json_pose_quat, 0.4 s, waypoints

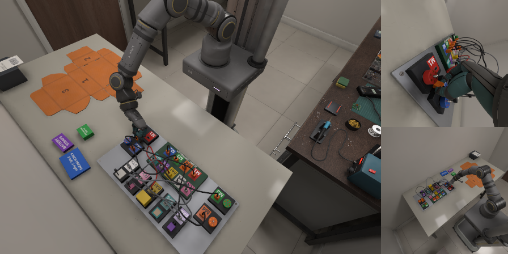R 560 37 34, 39 7 -92, 0 100 8, 4, tips 14 27 104, 13 50 105, 6 37 54. Base. Camera 748 437 696, -45 -36 -82, -67 74 5
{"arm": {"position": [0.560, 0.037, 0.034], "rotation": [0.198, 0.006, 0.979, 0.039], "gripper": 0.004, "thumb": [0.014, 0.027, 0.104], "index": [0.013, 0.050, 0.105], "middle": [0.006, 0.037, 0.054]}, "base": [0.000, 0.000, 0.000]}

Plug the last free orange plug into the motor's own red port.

{"arm": {"position": [0.563, 0.036, 0.035], "rotation": [0.198, 0.005, 0.979, 0.040], "gripper": 0.000, "thumb": [0.016, 0.045, 0.097], "index": [0.017, 0.031, 0.097], "middle": [0.006, 0.037, 0.053]}}
